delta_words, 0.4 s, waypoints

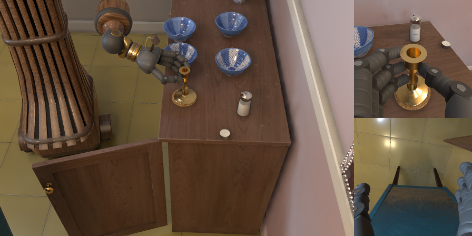R -712 791 606, 0 100 0, 98 0 18, 126, tips 0 -75 145, 23 74 147, 0 74 147, -23 74 147. L 3 823 882, 89 35 -29, -32 5 -95, 16, tips 0 16 144, 23 -23 147, 0 -17 147, -23 -12 146. Camera 1236, -1 76 65, 100 1 0

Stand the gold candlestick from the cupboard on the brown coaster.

R right 0 L right 0 tipaway 0 open 11t500507504i500483504m500486504r500484505
